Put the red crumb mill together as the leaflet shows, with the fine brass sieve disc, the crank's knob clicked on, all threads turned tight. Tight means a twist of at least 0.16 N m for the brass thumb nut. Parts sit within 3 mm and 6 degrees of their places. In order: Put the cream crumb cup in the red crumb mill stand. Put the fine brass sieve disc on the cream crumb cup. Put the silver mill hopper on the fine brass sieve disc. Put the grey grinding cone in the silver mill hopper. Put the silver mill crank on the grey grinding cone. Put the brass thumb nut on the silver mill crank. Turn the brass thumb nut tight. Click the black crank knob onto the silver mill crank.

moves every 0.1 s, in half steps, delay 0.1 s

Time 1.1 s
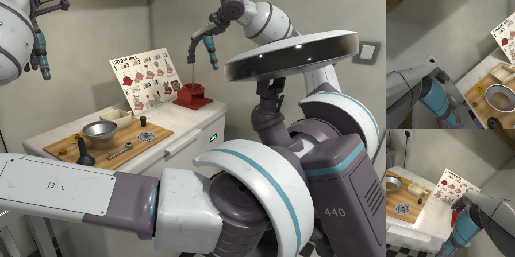C527 R510561522500600500431500572119t521486652i530630654m506630655e629560524 L380551453500600500569499428119t521514652i530370654m506370654e400561340

hold
R493506500
R483514500
R468532493
R456554482
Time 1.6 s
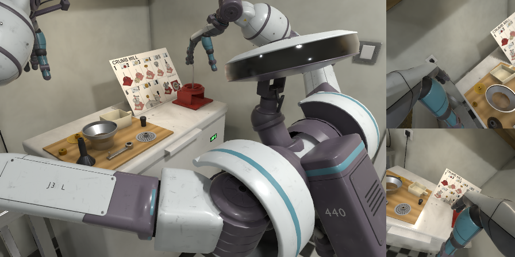C527 R508563522500600500431500572119t521486652i530630654m506630655e627561524 L381551453500600500569499428119t521514652i530370654m506370654e400561340

R451570466
R452578454
R459582445500498500500e470518510
R465582439e476516509
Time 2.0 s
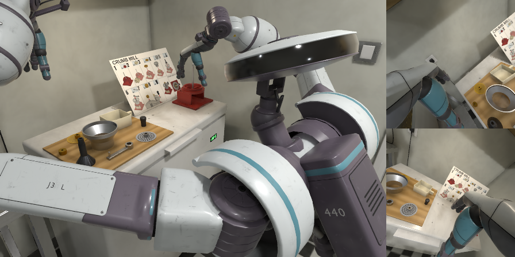C527 R498578514501600500431501572119t521486652i530630654m506630655e621564527 L380551453500600499569499428119t521514652i530370654m506370654e400561340

R471580436e470516510
R473580433e467522511
R474580431500498500500e460524510
R477578431e460522510
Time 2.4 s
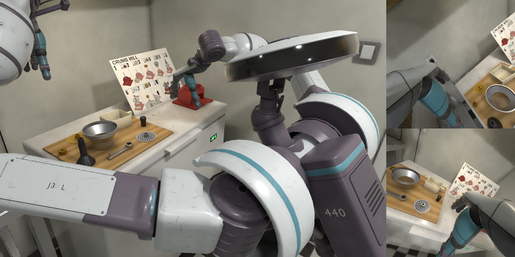C527 R492596500501600500430500571119t521486652i530630654m506630655e614568529 L381551453500600500569499428119t521514652i530370654m506370654e400561340

R480578430499498502500e457524508
R484580428e452526507
R484578428500498500500
R484576428500498500500
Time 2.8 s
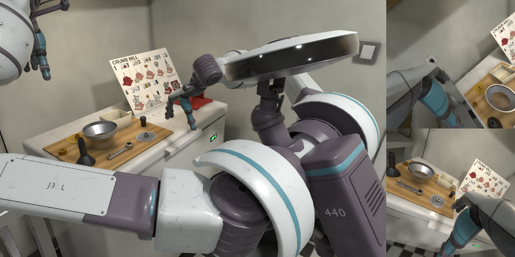C527 R488612485500600500429500571119t521486652i530630654m506630655e604573530 L380551453500600500569499428119t521514652i530370654m506370654e399561340

R485578426
R488576426
R489576424500498500500
R490578426e425538494
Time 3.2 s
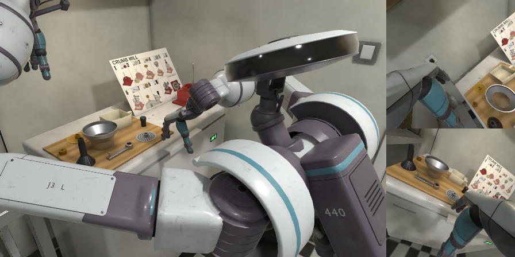C527 R485628469500600500429500570119t521486652i530630654m506630655e590580531 L380551453500600499569499428119t521514652i530370654m506370654e400561340

R490578426e422540492
R492576427500498500500
R494578424
R496576425
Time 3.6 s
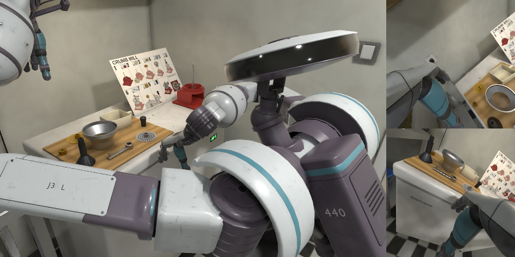C527 R483645454500600500428500569119t521486652i530630654m506630655e573589529 L380551453500600499569499428119t521514652i530370654m506370654e400561340

R497576423500498500500e415532474
R497574423e405488474
R497574423e397480468
R500574423498498499500e392478457
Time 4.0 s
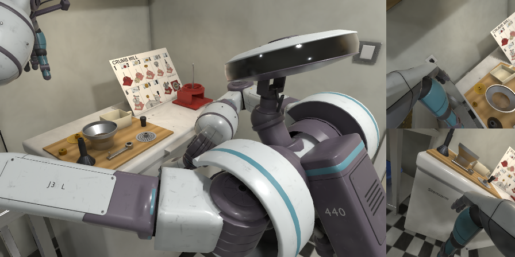C527 R483661437500600501427499569119t521486652i530630654m506630655e554595523 L381551453500600499569499428119t521514652i530370654m506370654e400561340

R503576425e389480448
R503574425e387484438
R507574423e394510431
R507572423500498500500
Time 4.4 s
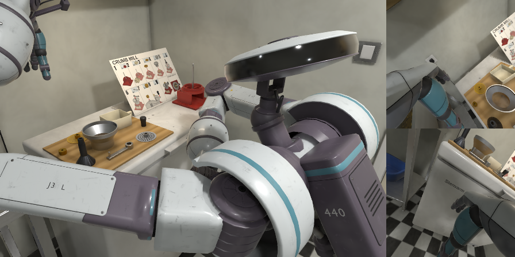C527 R483677421500600500427500568119t521486652i530630654m506630655e530592512 L380551453500600499569499428119t521514652i530370654m506370654e400561340

R512574424
R513576425500498500500
R518576426
R520574426
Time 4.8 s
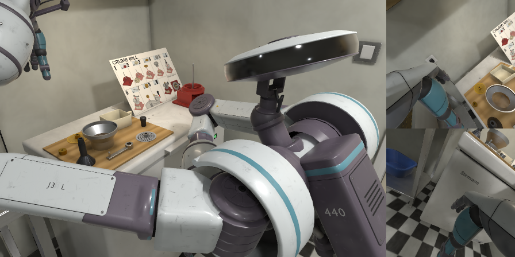C527 R486693405500600500426500567119t521486652i530630654m506630655e514605498 L380551453500600499569499428119t521514652i530370654m506370654e400561340

R523572425500498500500e476598435
R529572427e506624442
R540572430e540650450
R549570434e553644449
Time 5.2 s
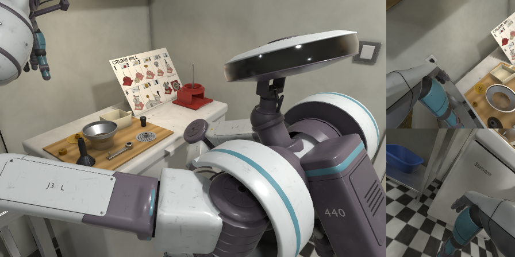C527 R492709389500600501425500567119t521486652i530630654m506630655e510627484 L380551453501600500569499428119t521514652i530370654m506370654e400561340

R561562445499498502500e546612455
R571548458
R558530476
R527512490
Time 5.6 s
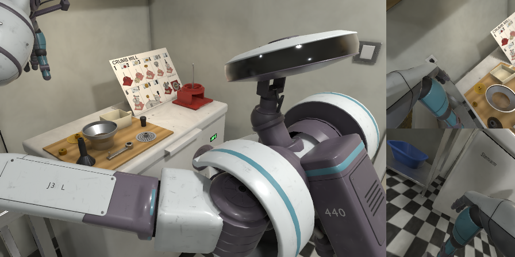C527 R505721378500600500425500566119t521486652i530630654m506630655e519651474 L380551453500600500569499428119t521514652i530370654m506370654e400561340

hold
hold
hold
hold
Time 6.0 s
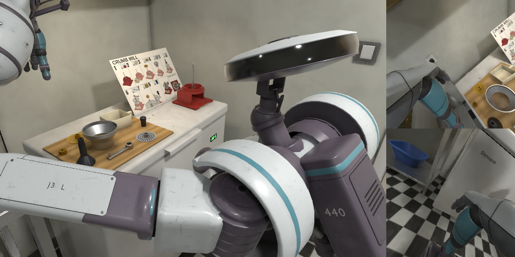C527 R507721378500600500425500566119t521486652i530630654m506630655e519653473 L380551453500600500569499428119t521514652i530370654m506370654e400561340

B500499500
B500496499
B501493498
B501489497
B502485496
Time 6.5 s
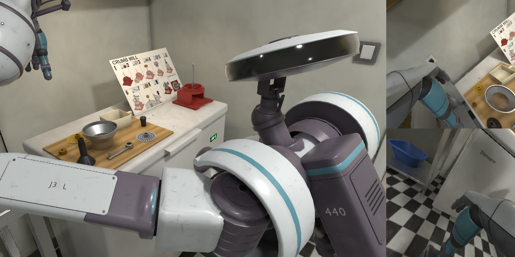C527 R507721379500600500425500566119t521486652i530630654m506630655e520653474 L381551454501600500569499428119t521514652i530370654m506370654e400561341

B502481495
B502478494
B502475494
B503472493
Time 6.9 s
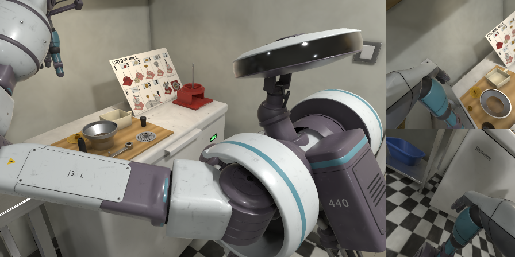C527 R513721386500600500426500567119t521486652i530630654m506630655e527653480 L388551463501600500568499427119t521514652i530370654m506370654e405561350

B503469492
B503467491
B503465491
B504464491
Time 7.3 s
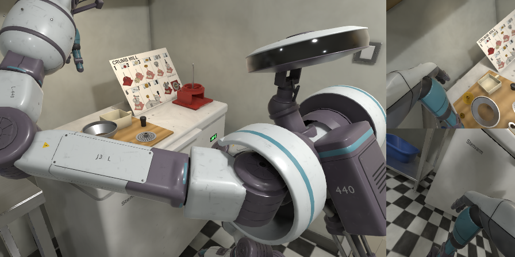C527 R522721397500600500428500569119t521486652i530630654m506630655e538653491 L399551477501600500566499425119t521514652i530370654m506370654e414561363

B504462490
B504461490
B503461490
B503460490
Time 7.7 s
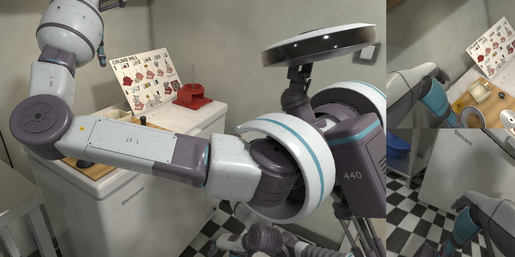C527 R534721411500600500430500571119t521486652i530630654m506630655e553653504 L413551494500600500564499423119t521514652i530370654m506370654e424561380

B504460489
B504461489
B504462490
B503463491
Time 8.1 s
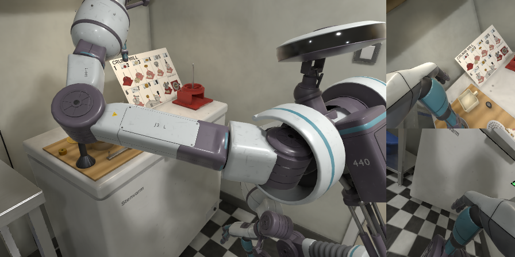C527 R547721424500600500432500573119t521486652i530630654m506630655e569653518 L429550512500600500562499421119t521514652i530370654m506370654e436561397

B503465491
B503467491
B503469492
B503471493
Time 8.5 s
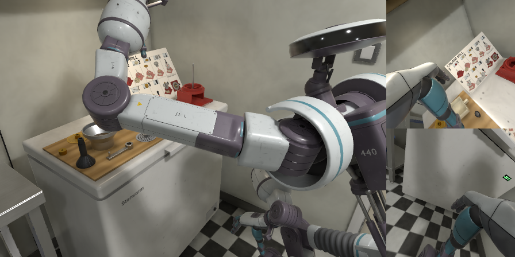C527 R559721436500600500434500575119t521486652i530630654m506630655e583653529 L443550527500600499559499420119t521514652i530370654m506370654e448561412

B503474493
B502477494
B502480495
B502483496
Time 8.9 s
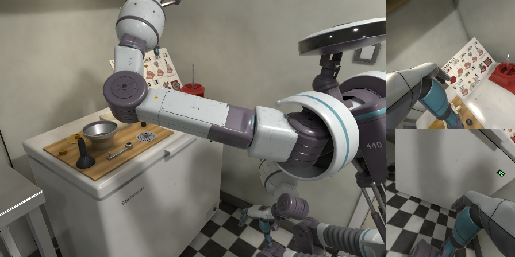C527 R568721445500600500435500576119t521486652i530630654m506630654e594653537 L454551538500600499558499418119t521514652i530370654m506370654e456561423

B501487496
B501491497
hold
hold
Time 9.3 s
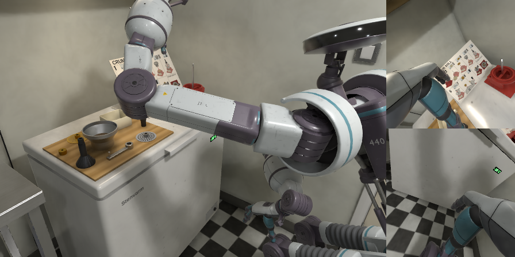C527 R573721450500600500436500577119t521486652i530630654m506630655e600653542 L460551544500600499557499418119t521514652i530370654m506370654e461561429

hold
hold
Li498500500m500515500
Li495500500m500548488
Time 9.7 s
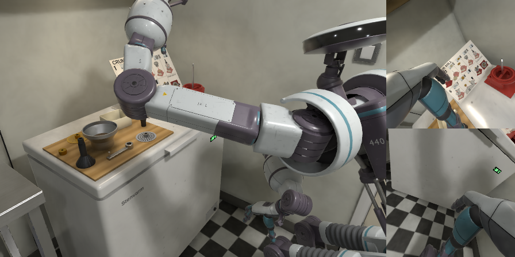C527 R572721450500600500436500577119t521486652i530630654m506630655e600653542 L459551544500600500557499418119t521514652i530370654m506370654e461561429

Li493500499m502568459
Li494500499m503553443
Lm503524456
Lm501505480
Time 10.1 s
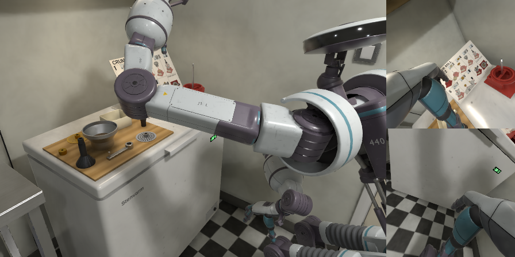C527 R572721450500600500436500577119t521486652i530630654m506630655e600653542 L460551544500600499557499418088t522514652i523371653m508441614e461561429

Lm500501494
hold
L500496500t500498501i500509502
L498486499t500494501i500513502
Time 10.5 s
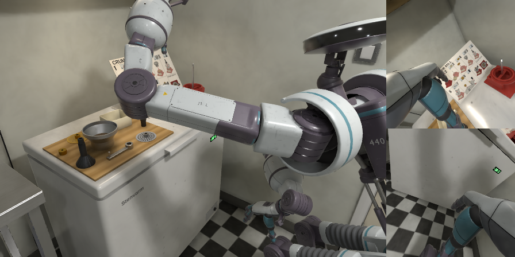C527 R573721450500600500436500577119t521486652i530630654m506630655e600653542 L460551544500600500557499418085t522514652i522371653m509446593e461561429

L490488500499498502500t500491501i500514501
L470514497496496505500t500489501i500511500
L451546496494496508500t500489501i500510500
L441572496492494511500i500510500
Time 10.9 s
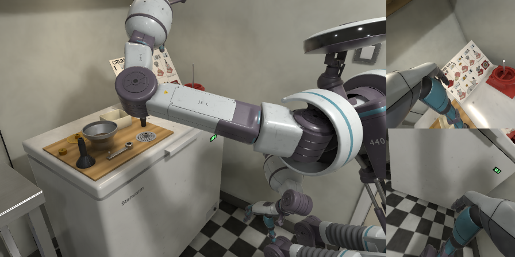C527 R573721450500600500436500577119t521486652i530630654m506630655e600653542 L457550544499600498558499419068t522505654i522388654m509446593e461560430

L442584497489492514500t500496498i500511500e492524481
L447590498488490516500t500494499i500511500
L450588497488488519500t500492499i500510500
L451590499486488519500t499490500i500510500
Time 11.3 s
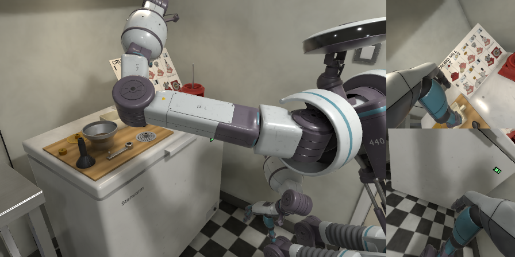C527 R572721450500600500436500577119t521486652i530630654m506630655e600653542 L445567542490599491563499422051t522495653i522401654m509446593e459566426

L451592499486490519500t500489500i501510500
L453594500484490518500t500489500i501504500e498524496
L454596498485488516500t500489500i500504500e498522499
L458596499486490515500t500489500i500503500e499526502
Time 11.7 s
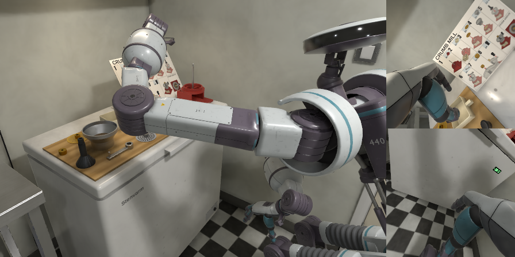C527 R573721450500600500436500577119t521486652i530630654m506630655e600653542 L434586541478595479569499427033t522482653i523412655m509446593e459572426

L461598499488492513500t500490500
L467586501490492513500t501497500i501505500m500500499
L476576499493494510500t500502500i500499500m500499500
L490552500t500499500i499500500
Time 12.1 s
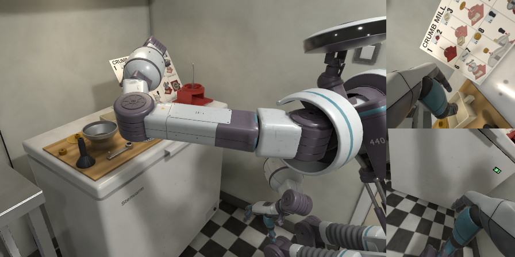C527 R572721450500600500436500577119t521486652i530630654m506630655e600653542 L425606540471590468574500433020t522471653i523416655m509446593e459578427

L497530500499500502500i500502500
L500514500t501487498i502513497m500501497
Lt500499500i500499500m500501500
Lt499500501i499495501m500500501
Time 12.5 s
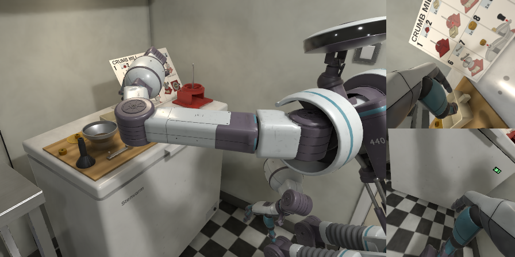C527 R573721450500600500436500577119t521486652i530630654m506630655e600653542 L423614540470589466575500433015t522468653i523420654m509445592e459582427

hold
hold
hold
L502498501
hold
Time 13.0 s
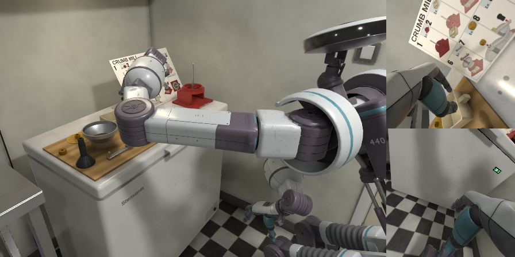C527 R573721450500600500436500577119t521486652i530630654m506630655e600653542 L423614540470589466575500433017t521468654i523416655m509445593e459582427

hold
hold
L504512501e499498494
L507528500
L504546501
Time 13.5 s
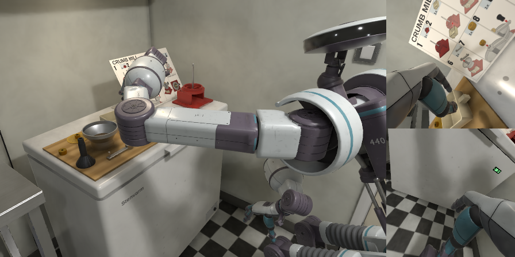C527 R573721450500600500436500577119t521486652i530630654m506630655e600653542 L424614540470589467574500433017t521468654i523416655m509445593e459581427

L502556501
L500552500
L500536500
L500518500
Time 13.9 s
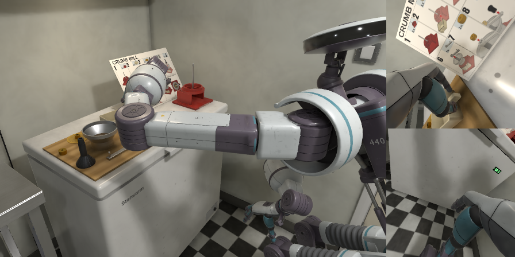C527 R572721450500600500436500577119t521486652i530630654m506630655e600653542 L425625541470589466575500433017t521468654i523416655m509445593e459586427

hold
hold
hold
Lt500494500i500504500
Lt500493500i500506500
